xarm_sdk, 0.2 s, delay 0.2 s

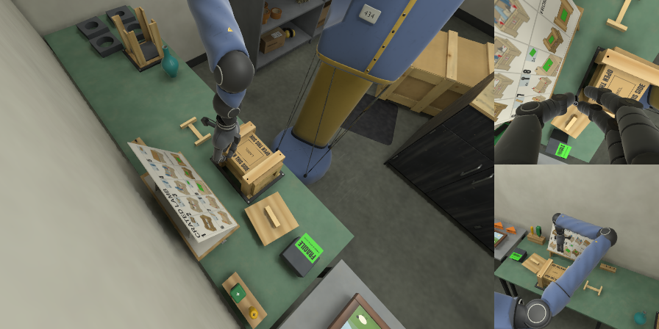R 803 -294 338, 7 -3 -100, -100 5 -7, 9, tips 0 -14 177, 15 22 178, -15 12 178. Base. Camera 1121 -84 1059, -40 -15 -90, -47 88 6
arm.set_servo_cartesian([803.1, -293.9, 337.7, -176.0, -1.3, -92.8])
arm.set_gripper_position(49)
arm.move_thumb(0.0, -14.2, 176.7)
arm.move_index(15.2, 22.2, 178.0)
arm.move_middle(-15.2, 11.9, 178.1)
base.move(0.0, 0.0, 0.0)

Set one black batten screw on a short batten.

arm.set_servo_cartesian([790.7, -212.0, 291.7, -180.0, -0.6, -89.7])
arm.set_gripper_position(33)
arm.move_thumb(0.0, -12.1, 175.5)
arm.move_index(15.2, 23.0, 178.8)
arm.move_middle(-15.2, 10.1, 177.3)
base.move(0.0, 0.1, 0.0)
